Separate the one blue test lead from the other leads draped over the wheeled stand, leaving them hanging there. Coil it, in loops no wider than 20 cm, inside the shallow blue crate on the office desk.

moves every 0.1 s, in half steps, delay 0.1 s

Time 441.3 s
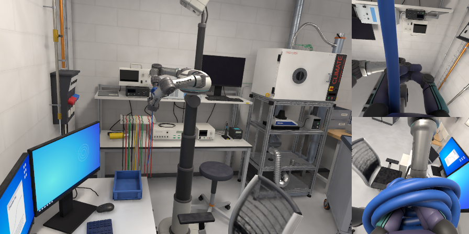C515 R473573655518549415412469464000t500525578i508475581m492475582e463536745 L459585685480487597402499480000t500487581i508510583m492509583e490550613

hold
hold
hold
Rt500499500
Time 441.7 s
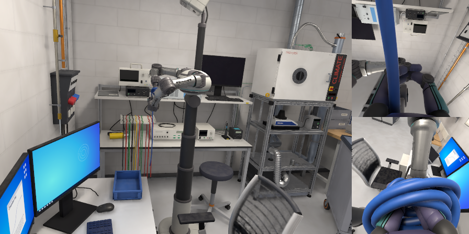C515 R473573655518549415412469464000t500525578i508475581m492475582e463536745 L459585685480487597402499480000t500487581i508510583m492509583e490550613

Lt500502502
Lt500502501
Rt500499501
hold
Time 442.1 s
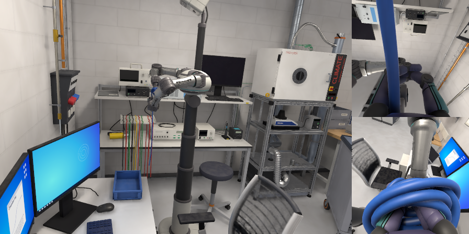C515 R473573655518549415412469464000t500525577i508475581m492475582e463536745 L459585685480487597402499480000t500487581i508510583m492509583e490550613

Lt500502502
hold
hold
Lt500502502
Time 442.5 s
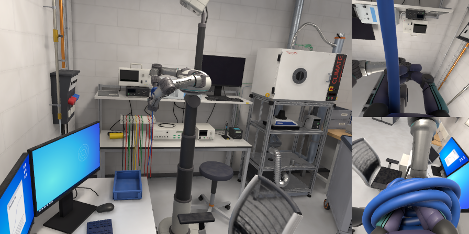C515 R473573655518549415412469464000t500525578i508475581m492475582e463536745 L459585685480487597402499480000t500487581i508510583m492509583e490550613

Rt500499500 Lt500502502
Lt500502503
hold
Rt500499501
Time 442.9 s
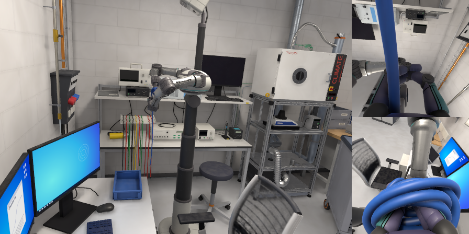C515 R473573655518549415412469464000t500525577i508475581m492475582e463536745 L459585685480487597402499480000t500487582i508510583m492509583e490550613

hold
Lt500502501
hold
hold
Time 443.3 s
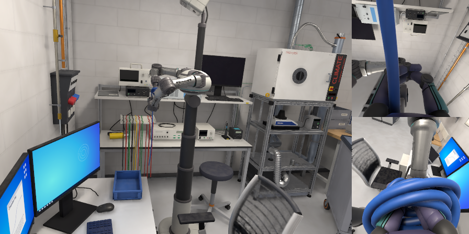C515 R473573655518549415412469464000t500525578i508475581m492475582e463536745 L459585685480487597402499480000t500487581i508509583m492509583e490550613

hold
Rt500499500
hold
Lt500502502
